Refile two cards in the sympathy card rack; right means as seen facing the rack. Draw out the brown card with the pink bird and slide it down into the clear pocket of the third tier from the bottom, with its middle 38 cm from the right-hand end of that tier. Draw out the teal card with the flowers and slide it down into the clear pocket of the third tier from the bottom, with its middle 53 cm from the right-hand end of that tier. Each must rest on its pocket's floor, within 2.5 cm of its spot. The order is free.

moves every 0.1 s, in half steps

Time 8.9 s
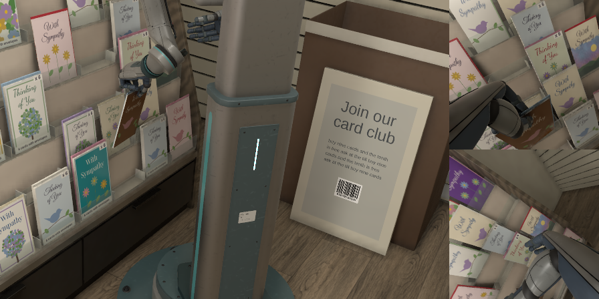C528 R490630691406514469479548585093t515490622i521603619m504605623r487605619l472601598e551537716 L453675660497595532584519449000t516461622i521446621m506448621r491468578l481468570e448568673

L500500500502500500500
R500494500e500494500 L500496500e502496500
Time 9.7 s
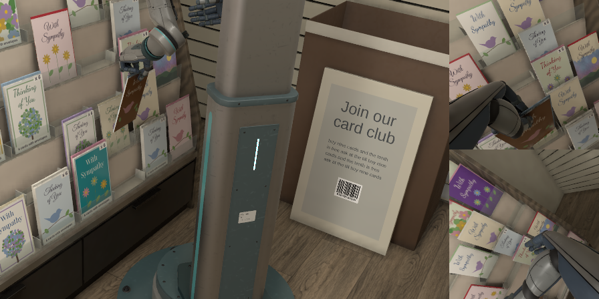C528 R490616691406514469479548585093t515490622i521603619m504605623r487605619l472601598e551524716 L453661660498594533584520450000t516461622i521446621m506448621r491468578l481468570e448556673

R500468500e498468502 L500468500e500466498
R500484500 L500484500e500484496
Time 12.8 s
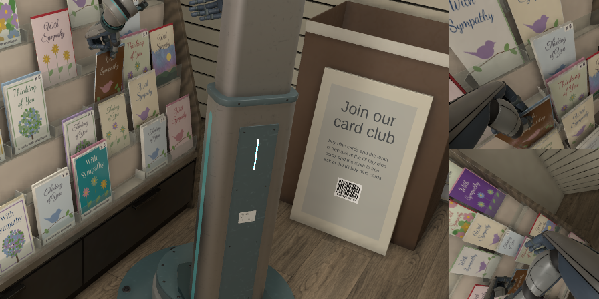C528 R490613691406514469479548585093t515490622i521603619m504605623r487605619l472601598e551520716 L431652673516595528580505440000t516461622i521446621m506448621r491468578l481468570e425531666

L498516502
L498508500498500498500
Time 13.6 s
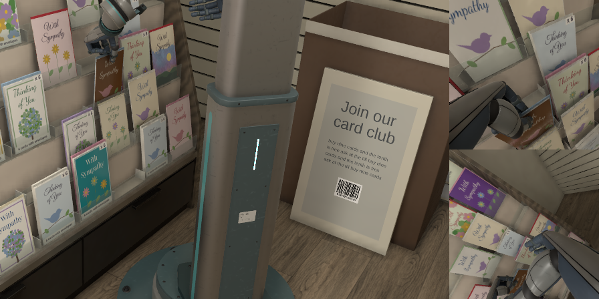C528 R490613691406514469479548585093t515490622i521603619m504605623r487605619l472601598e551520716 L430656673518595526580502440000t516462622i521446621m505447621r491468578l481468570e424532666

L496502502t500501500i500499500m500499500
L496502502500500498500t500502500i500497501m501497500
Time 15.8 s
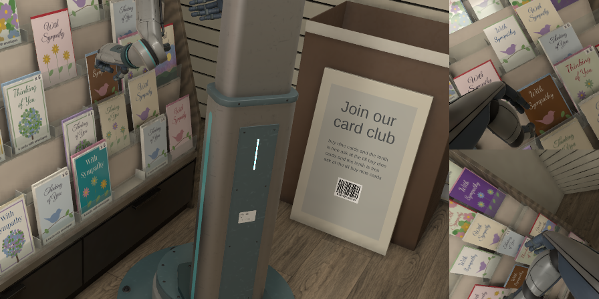C528 R490613691406514469479548585093t515490622i521603619m504605623r487605619l472601598e551520716 L435662654476587544578544455026t515473622i523432623m507432623r491468578l481468570e453563669

L508584433
L500590436500500500500
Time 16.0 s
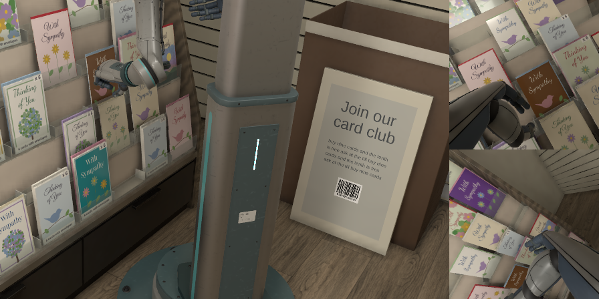C528 R490613691406514469479548585093t515490622i521603619m504605623r487605619l472601598e551520716 L436671647476586544577545455026t515473622i523432623m507432623r491468578l481468570e455573663

L493590440
L483590446
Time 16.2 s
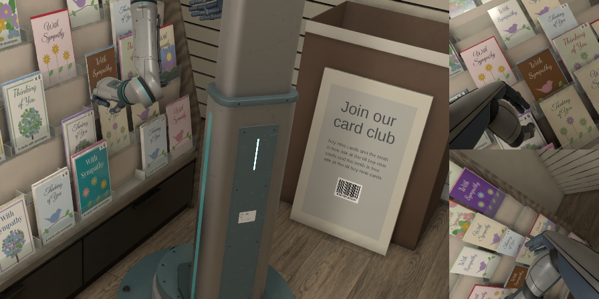C528 R490613691406514469479548585093t515490622i521603619m504605623r487605619l472601598e551520716 L435681641476586545577545455026t515473622i523432623m507432623r491468578l481468570e455583656

L478586452
L475580461
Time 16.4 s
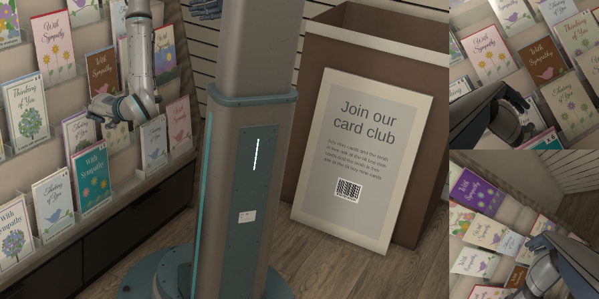C528 R490613691406514469479548585093t515490622i521603619m504605623r487605619l472601598e551520716 L432691636476586545577545455026t515473622i523432623m507432623r491468578l481468570e453590647

L474570469
L477552479
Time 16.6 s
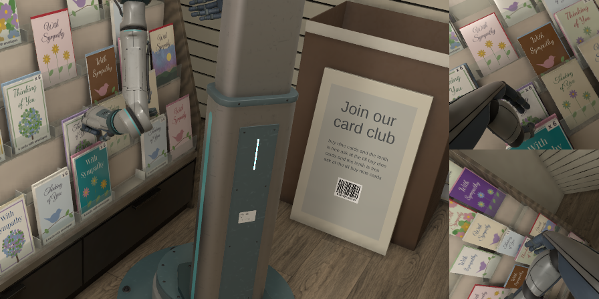C528 R490613691406514469479548585093t515490622i521603619m504605623r487605619l472601598e551520716 L430698633476586545577545455026t515473622i523432623m507432623r491468578l481468570e452595639

L482536486
L489522491
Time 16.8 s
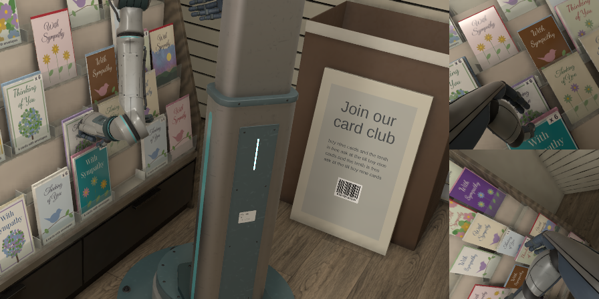C528 R490613691406514469479548585093t515490622i521603619m504605623r487605619l472601598e551520716 L428701632476586544577545455026t515473622i523432623m507432623r491468578l481468570e451597634

L495512495500500500500
hold
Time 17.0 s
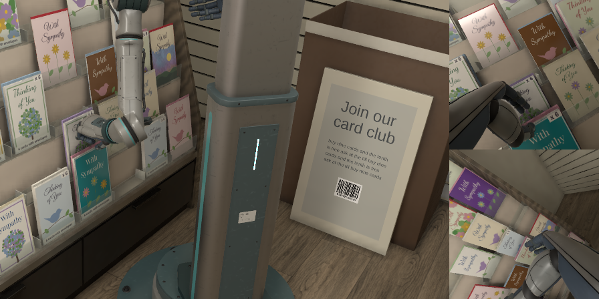C528 R490613691406514469479548585093t515490622i521603619m504605623r487605619l472601598e551520716 L428702631476586545577545455026t515473622i523432623m507432623r491468578l481468570e450598632

hold
hold
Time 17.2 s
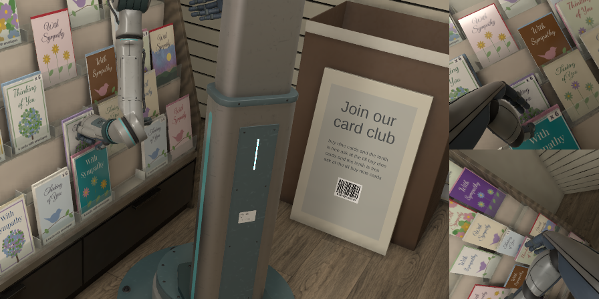C528 R490613691406514469479548585093t515490622i521603619m504605623r487605619l472601598e551520716 L428702631476586545577545455026t515473622i523432623m507432623r491468578l481468570e451598632

L497520506502502498500
L493538511501502496500
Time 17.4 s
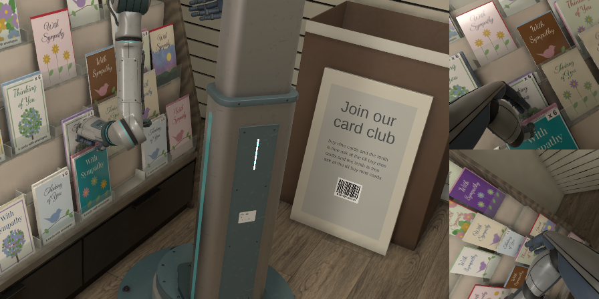C528 R490613691406514469479548585093t515490622i521603619m504605623r487605619l472601598e551520716 L427705632477586545577544454026t515473622i523432623m507432623r491468578l481468570e451598630

L493536507500500496500
L492526503498500496500
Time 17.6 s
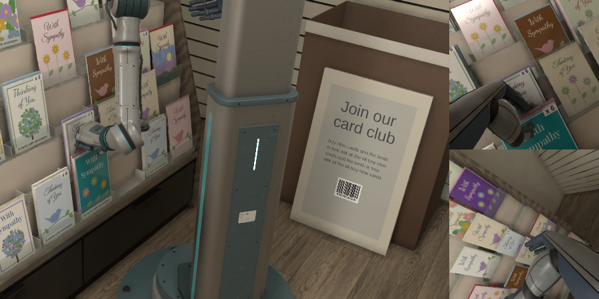C528 R490613691406514469479548585093t515490622i521603619m504605623r487605619l472601598e551520716 L427709633478587545578543454026t515473622i523432623m507432623r491468578l481468570e450600626

L498518502498500496500
L500512500497500494500
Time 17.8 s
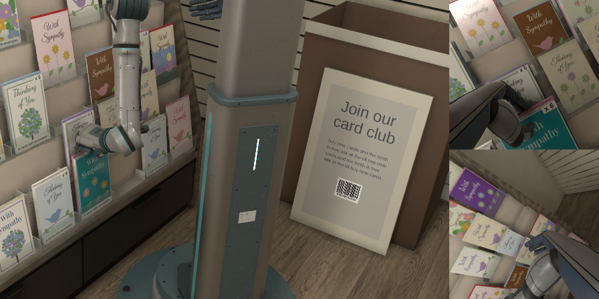C528 R490613691406514469479548585093t515490622i521603619m504605623r487605619l472601598e551520716 L427710633479587544578542454026t515473622i523432623m507433623r491468578l481468570e451600624

L506504497495500493500m499499500
L513498492495500489500
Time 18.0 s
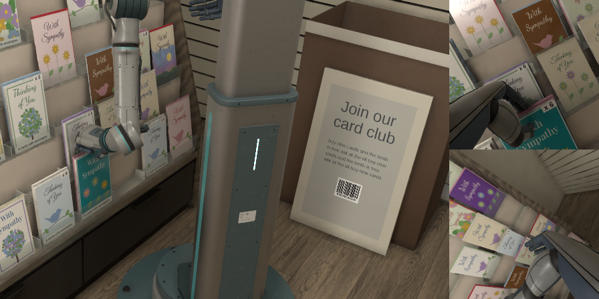C528 R490613691406514469479548585093t515490622i521603619m504605623r487605619l472601598e551520716 L428711632482589543580539453026t515473622i523432623m506432623r491468578l481468570e450600625

L519494492492500483500
L519496490490500481500
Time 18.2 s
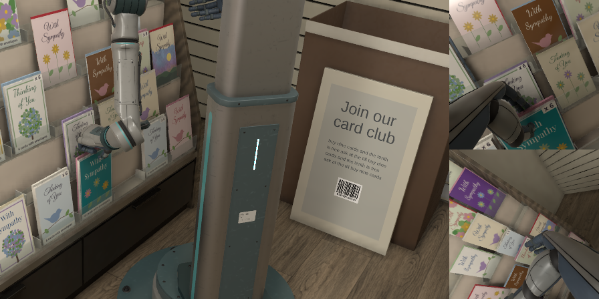C528 R490613691406514469479548585093t515490622i521603619m504605623r487605619l472601598e551520716 L430710631488591540582532452026t515473622i523432623m506432623r491468578l481468570e449599628

L511506495487500479500
L504514498487500479500
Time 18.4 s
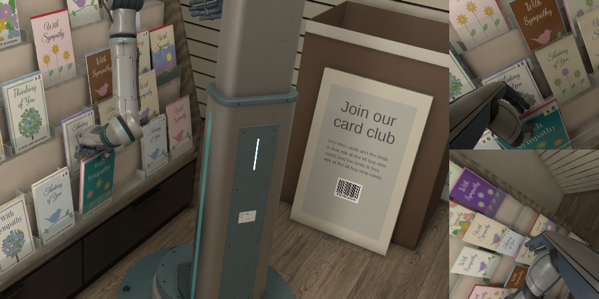C528 R490613691406514469479548585093t515490622i521603619m504605623r487605619l472601598e551520716 L431711630493593537583525451026t515473622i523432623m506432623r491468578l481468570e447597631

L498516500490500483500
L498516500492500487500
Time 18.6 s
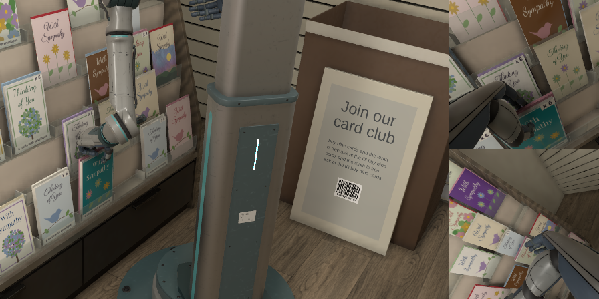C528 R490613691406514469479548585093t515490622i521603619m504605623r487605619l472601598e551520716 L431713630500595532585517450026t515473622i523432623m506432623r491468578l481468570e444596633

L498510500
hold
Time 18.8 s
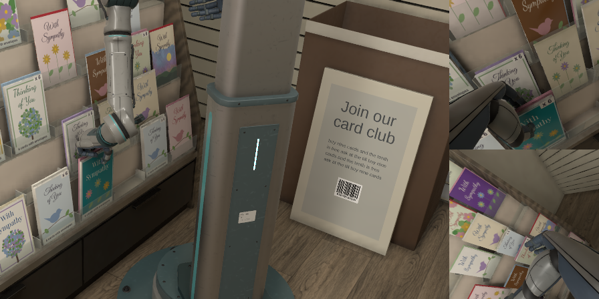C528 R490613691406514469479548585093t515490622i521603619m504605623r487605619l472601598e551520716 L431714630502595531585514450026t515473622i523432623m506432623r491468578l481468570e443596632

hold
Lt501493500i498506499m498507500
Lt501489500
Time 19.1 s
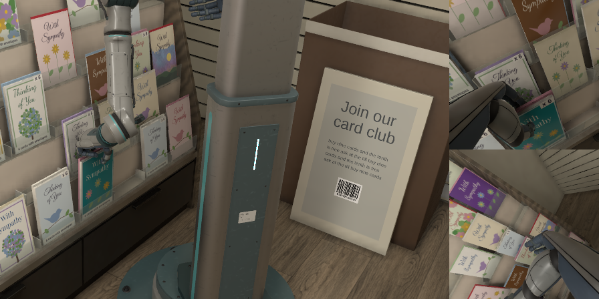C528 R490613691406514469479548585093t515490622i521603619m504605623r487605619l472601598e551520716 L431714630502595531585514450021t515471622i522435623m505435623r491468578l481468570e444596633

Li498506499
Li499506499m500506500
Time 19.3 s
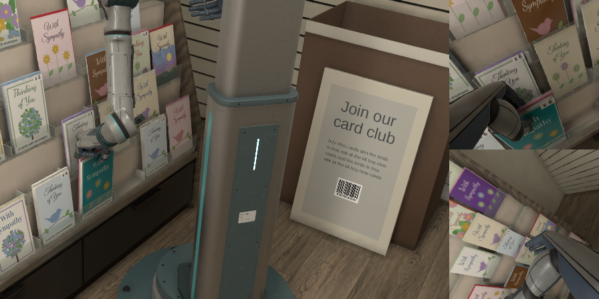C528 R490613691406514469479548585093t515490622i521603619m504605623r487605619l472601598e551520716 L431714630502595531585515450011t516464622i521438622m504438623r491468578l481468570e444596633

Li500506499
Lt500496500i500506499m500507500
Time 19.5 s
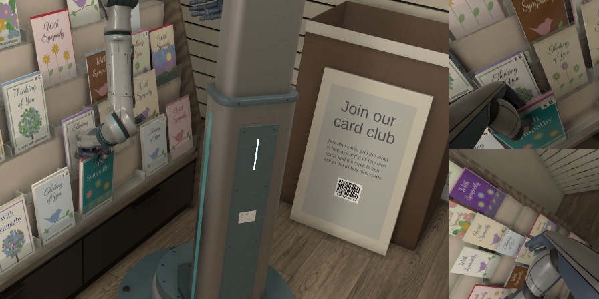C528 R490613691406514469479548585093t515490622i521603619m504605623r487605619l472601598e551520716 L431714630502595531585515450010t516465623i521440622m504440624r491468578l481468570e444596633

Lt500494499i500506499m500508499
Lt500491498i499506499m500509498
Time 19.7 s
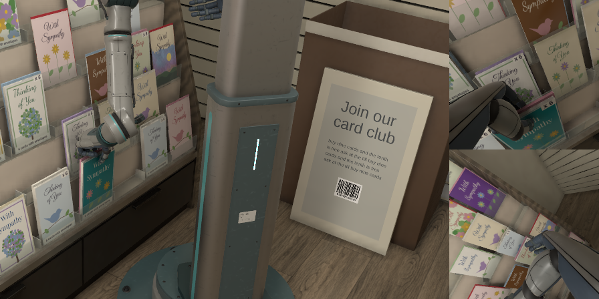C528 R490613691406514469479548585093t515490622i521603619m504605623r487605619l472601598e551520716 L431714630502595531585515450009t516466623i521441622m504442624r491468578l481468570e443596633

Lt501488496i499508498m500508496
Lt501486494i499510497m501505497
Lt501485494m501501498
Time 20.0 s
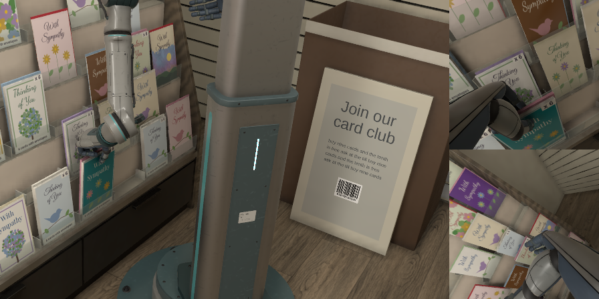C528 R490613691406514469479548585093t515490622i521603619m504605623r487605619l472601598e551520716 L431714630502595531585515450008t516466623i521442622m503443624r491468578l481468570e443596633

hold
L500500500
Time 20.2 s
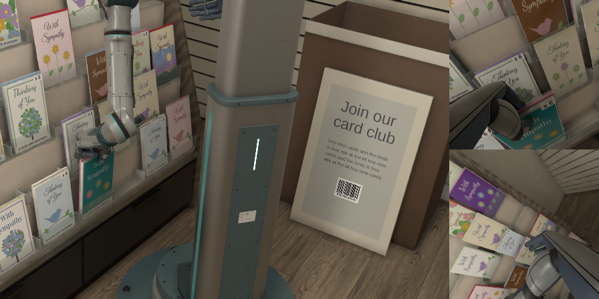C528 R490613691406514469479548585093t515490622i521603619m504605623r487605619l472601598e551520716 L431714630502595531585514450009t516465623i521442622m504442623r491468578l481468570e443596633

L502492500t499495499i500501500m500501499
L504478500502500502500t499493498m499502499
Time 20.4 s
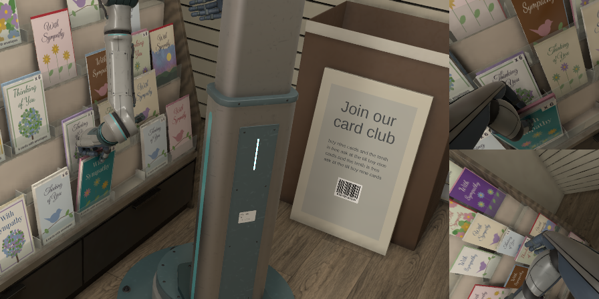C528 R490613691406514469479548585093t515490622i521603619m504605623r487605619l472601598e551520716 L431713630502595531585514450009t515465623i521442622m504441623r491468578l481468570e443595633

L508458497502500504500t500490497i501502499m499503498
L511442493505502505500t500487496i501504499m499505498e496480537
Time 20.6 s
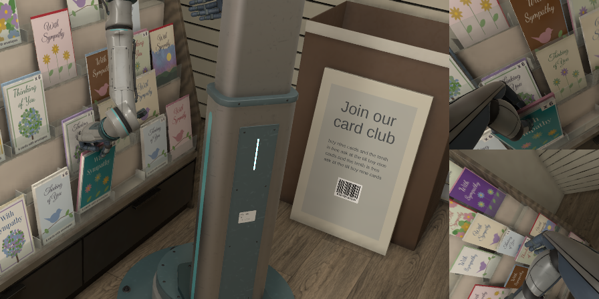C528 R490613691406514469479548585093t515490622i521603619m504605623r487605619l472601598e551520716 L432707629500595532585517450009t515465623i522440622m503441623r491468578l481468570e443594637

L513430492505502507500t501485495i500506499m500507498
L517422490505500509500t501484494m501508497
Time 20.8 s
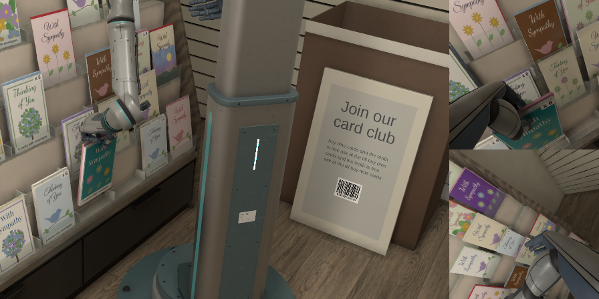C528 R490613691406514469479548585093t515490622i521603619m504605623r487605619l472601598e551520716 L434699628498594534584520450008t515464623i522440622m503441623r491468578l481468570e443591641

L523412487507500511500
L526404485508500513500
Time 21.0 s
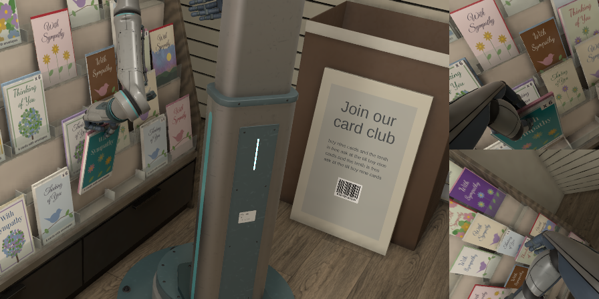C528 R490613691406514469479548585093t515490622i521603619m504605623r487605619l472601598e551520716 L436690627494593536583524450008t515464623i522441622m503441623r491468578l481468570e446589646

L524400485508500515500t499498499i499502500m501501500
L523398487510500515500t499496498i499504499m502502499
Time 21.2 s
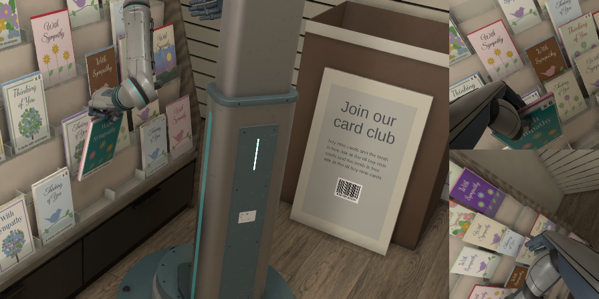C528 R490613691406514469479548585093t515490622i521603619m504605623r487605619l472601598e551520716 L438679626489592538582530451010t515465623i521440622m503441624r491468578l481468570e451586651

L515396490509500511500t499494497i499505498m502504498
L507394495507500509500t500491496i499507498m502505497
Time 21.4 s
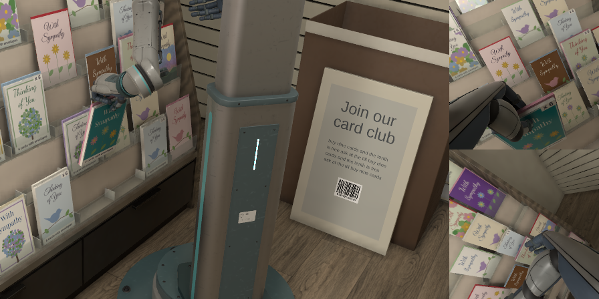C528 R490613691406514469479548585093t515490622i521603619m504605623r487605619l472601598e551520716 L440667625486590541581534452009t514466622i521442622m505441623r491468578l481468570e457583655

L498396500505500507500t500488495i499507498m501506497
L491396505505500505500t501485495m500507497
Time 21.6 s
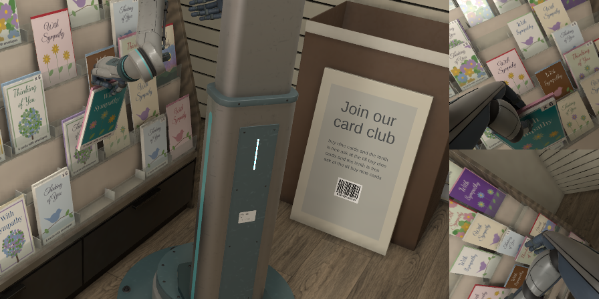C528 R490613691406514469479548585093t515490622i521603619m504605623r487605619l472601598e551520716 L439656625484589542580537452009t514466622i520442622m506442623r491468578l481468570e461579660

L485396508e517454536
L479404511e498452534
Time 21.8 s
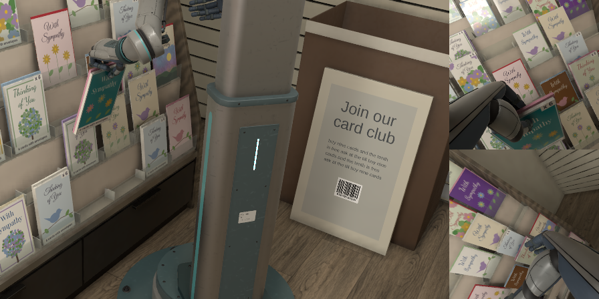C528 R490613691406514469479548585093t515490622i521603619m504605623r487605619l472601598e551520716 L438645626483589542580537453008t514465622i520442622m505442623r491468578l481468570e463574664

L462424521500500500500e476446533
L445448531500500496500
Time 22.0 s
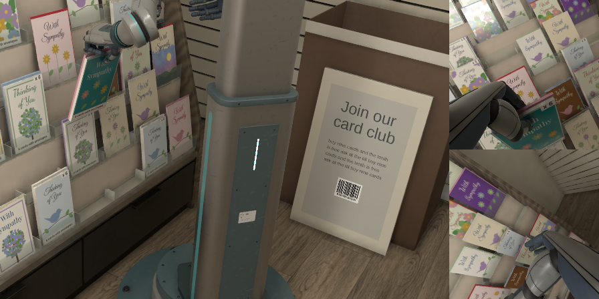C528 R490613691406514469479548585093t515490622i521603619m504605623r487605619l472601598e551520716 L433638628484589542580537452008t514465622i520441622m505442623r491468578l481468570e461568667

L442472533497500492500
L445490531495500489500
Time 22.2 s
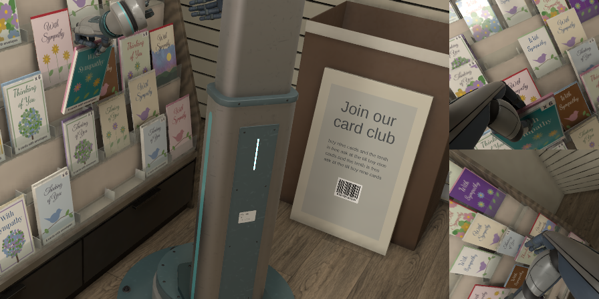C528 R490613691406514469479548585093t515490622i521603619m504605623r487605619l472601598e551520716 L428636631486590541581534452008t514465622i520441622m505442623r491468578l481468570e455562670

L449498530495500489500
L453502528495500489500
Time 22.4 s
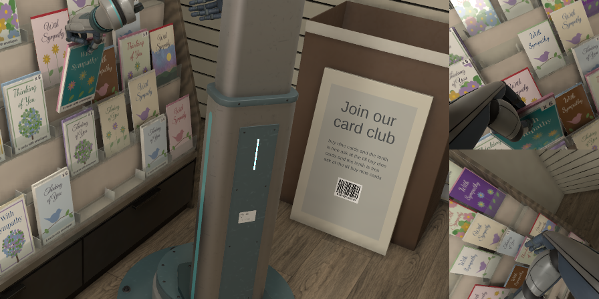C528 R490613691406514469479548585093t515490622i521603619m504605623r487605619l472601598e551520716 L421636635491592539582529451008t514465622i520441622m505442623r491468578l481468570e448555672

L461502523495500491500
L470500518497500492500
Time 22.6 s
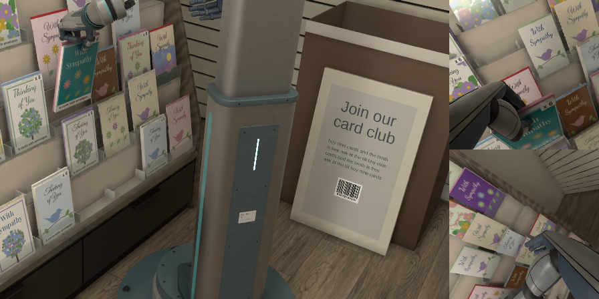C528 R490613691406514469479548585093t515490622i521603619m504605623r487605619l472601598e551520716 L417636637494593537583525451008t514465622i520441622m505442623r491468578l481468570e442549672

L481500510
L491500505
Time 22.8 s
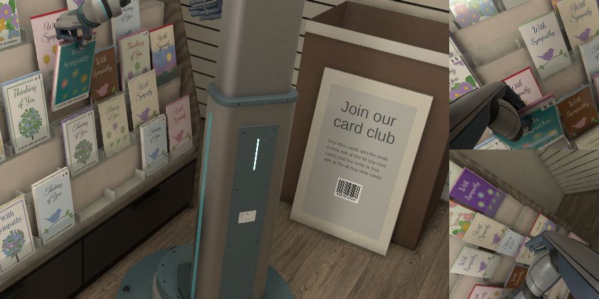C528 R490613691406514469479548585093t515490622i521603619m504605623r487605619l472601598e551520716 L415636638495593537583524450008t514465622i520441622m505442623r491468578l481468570e440547672

L498500502498500500500
hold
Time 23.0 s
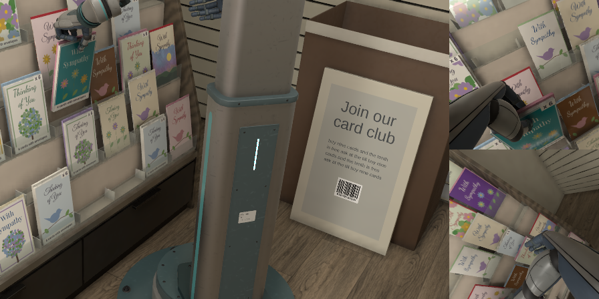C528 R490613691406514469479548585093t515490622i521603619m504605623r487605619l472601598e551520716 L415636639495593536583524450008t514465622i520441622m505442623r491468578l481468570e440546672

hold
hold
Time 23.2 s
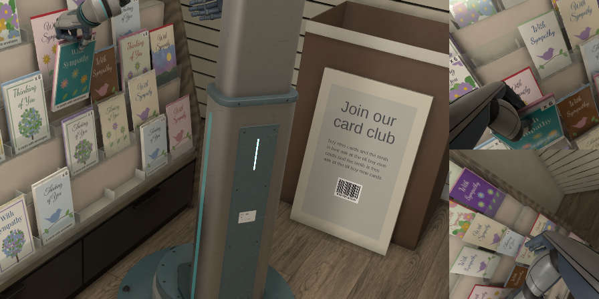C528 R490613691406514469479548585093t515490622i521603619m504605623r487605619l472601598e551520716 L415636639495593536583524450008t514465622i520441622m505442623r491468578l481468570e440546672

L496508500500498498500
L492520503500496496500
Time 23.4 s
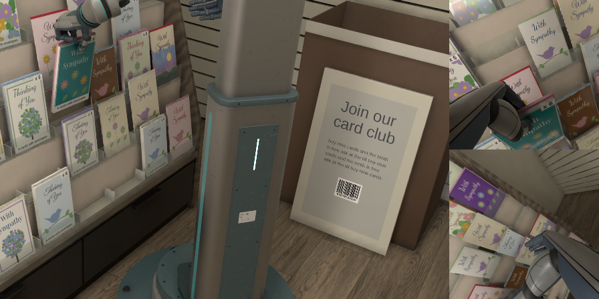C528 R490613691406514469479548585093t515490622i521603619m504605623r487605619l472601598e551520716 L415637639496593536584523451008t514465622i520441622m505442623r491468578l481468570e439546672

L489534505497496494500
L489544505495498493500
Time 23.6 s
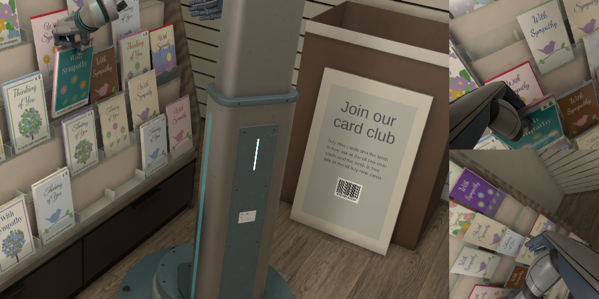C528 R490613691406514469479548585093t515490622i521603619m504605623r487605619l472601598e551520716 L414641639497594534585520452008t514465622i520441622m505442623r491468578l481468570e436546670

L490548503495500493500
L494548503495500493500
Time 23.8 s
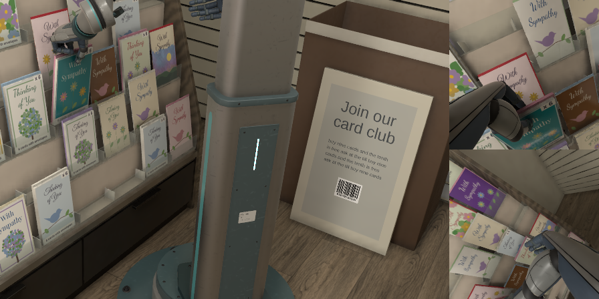C528 R490613691406514469479548585093t515490622i521603619m504605623r487605619l472601598e551520716 L413647640500594533586517451008t514465622i520441622m505442623r491468578l481468570e434547669

L496538502497500494500
L496526502498500496500
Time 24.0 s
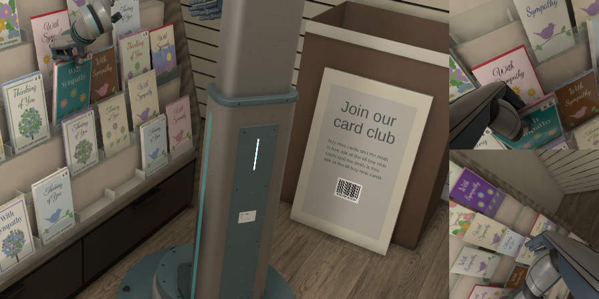C528 R490613691406514469479548585093t515490622i521603619m504605623r487605619l472601598e551520716 L412651640502595532586515451008t514465622i520441622m505442623r491468578l481468570e432549668

L498516500
L500508500
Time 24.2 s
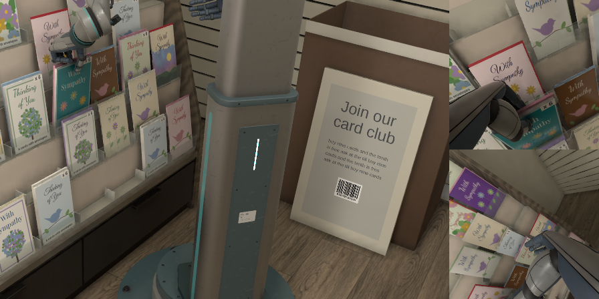C528 R490613691406514469479548585093t515490622i521603619m504605623r487605619l472601598e551520716 L412652640502595532586514451008t514465622i520441622m505442623r491468578l481468570e431550667

hold
hold
